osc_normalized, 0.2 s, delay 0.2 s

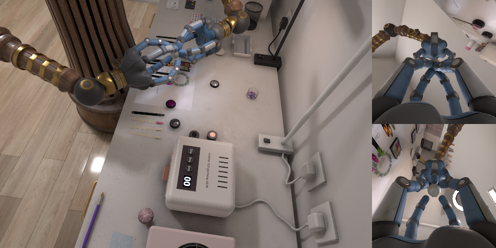R 634 2 908, 0 100 0, 44 0 90, 45, tips 0 -32 179, 32 0 179, 0 32 178, -32 0 179. L 633 40 909, 0 -100 0, 33 0 -94, 0, tips 0 11 174, 18 0 178, 0 -9 172, -20 0 178. Camera 1131 -360 1442, -40 38 -84, 61 79 7

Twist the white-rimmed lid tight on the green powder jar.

[-0.002, 0.013, 0.000, 0.000, 0.000, 0.000, 0.54, 0.000, 0.000, 0.000, 0.000, 0.000, 0.000, 0.000, 0.000, 0.000, 0.000, 0.000, 0.000, 0.000, 0.000, 0.000, 0.000, 0.000, 0.000, 1.00, 0.000, 0.000, 0.000, 0.000, 0.000, 0.000, 0.000, 0.000, 0.000, 0.000, 0.000, 0.000]
